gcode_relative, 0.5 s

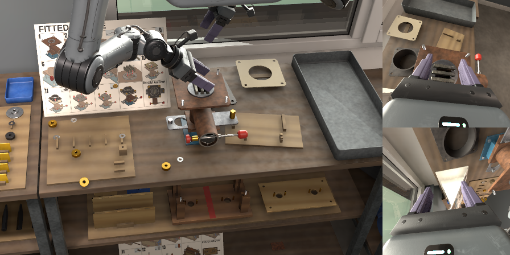R 409 -71 1019, 0 48 -88, -100 1 0, 70. L 168 -22 1016, -1 -77 -64, -100 1 0, 65. Base. Camera -1114 289 2075, 71 -15 -69, -17 -98 4

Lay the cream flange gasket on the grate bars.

T1 G91 G1 X-23.8 Y-88.3 Z-57.6 A-12.5 B0.0 C-1.3 S57.7
T2 G91 G1 X-47.1 Y43.2 Z27.9 A9.2 B-2.9 C-8.5 S65.0
